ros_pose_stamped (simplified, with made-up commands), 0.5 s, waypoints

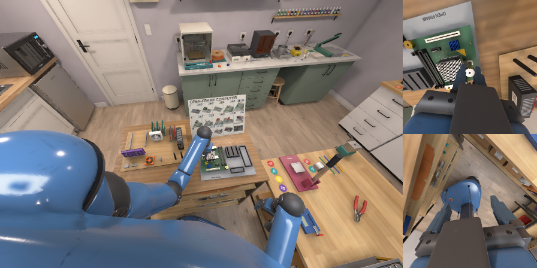R 300 -240 956, 0 0 -100, -26 -97 0, 94. L 504 157 944, 0 0 -100, -7 100 0, 21. Base. Head 20 52. Camera 100 26 1703, 58 21 -79, 34 -94 0
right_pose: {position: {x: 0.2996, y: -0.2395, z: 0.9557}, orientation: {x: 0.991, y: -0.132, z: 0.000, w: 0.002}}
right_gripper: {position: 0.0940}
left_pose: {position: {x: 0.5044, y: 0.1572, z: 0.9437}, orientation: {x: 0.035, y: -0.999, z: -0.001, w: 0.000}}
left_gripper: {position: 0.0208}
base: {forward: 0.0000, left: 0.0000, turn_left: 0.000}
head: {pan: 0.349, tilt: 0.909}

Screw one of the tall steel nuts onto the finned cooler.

right_pose: {position: {x: 0.2999, y: -0.2397, z: 0.9555}, orientation: {x: 0.991, y: -0.132, z: 0.000, w: 0.002}}
left_pose: {position: {x: 0.5049, y: 0.1562, z: 0.9434}, orientation: {x: 0.034, y: -0.999, z: -0.001, w: 0.000}}
left_gripper: {position: 0.0358}
base: {forward: -0.0001, left: 0.0000, turn_left: 0.000}
head: {pan: 0.347, tilt: 0.909}
